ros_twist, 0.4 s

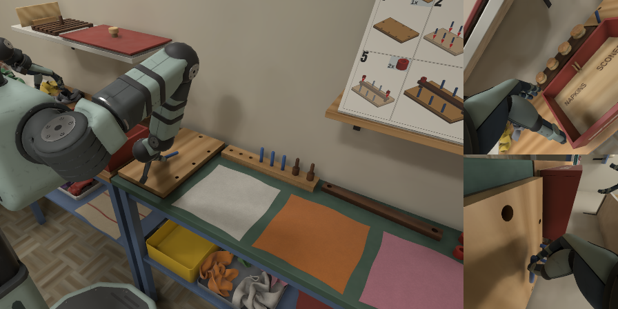R 442 -24 51, 70 -10 -71, 15 99 0, 2, tips 14 28 105, 13 48 106, 5 38 55, -8 35 49. L 361 423 208, 0 0 -100, -100 0 0, 81, tips 13 10 103, 18 -89 104, 3 -89 105, -11 -90 102. Base. Camera -165 -699 694, 69 44 -58, 55 -84 2

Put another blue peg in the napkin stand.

right_twist: {linear: {x: -0.001, y: 0.000, z: 0.024}, angular: {x: 0.02, y: 0.10, z: -0.06}}
right_gripper: {position: 0.000}
right_thumb: {thumb_x: 0.000, thumb_y: 0.000, thumb_z: 0.000}
right_index: {index_x: 0.000, index_y: 0.000, index_z: 0.000}
right_middle: {middle_x: 0.000, middle_y: 0.000, middle_z: 0.000}
right_ring: {ring_x: 0.000, ring_y: 0.000, ring_z: 0.000}
left_twist: {linear: {x: 0.000, y: 0.000, z: 0.000}, angular: {x: 0.00, y: 0.00, z: 0.00}}
left_gripper: {position: 0.081}
left_thumb: {thumb_x: 0.000, thumb_y: 0.000, thumb_z: 0.000}
left_index: {index_x: 0.000, index_y: 0.000, index_z: 0.000}
left_middle: {middle_x: 0.000, middle_y: 0.000, middle_z: 0.000}
left_ring: {ring_x: 0.000, ring_y: 0.000, ring_z: 0.000}
cmd_vel: {linear: {x: 0.000, y: 0.000}, angular: {z: 0.000}}
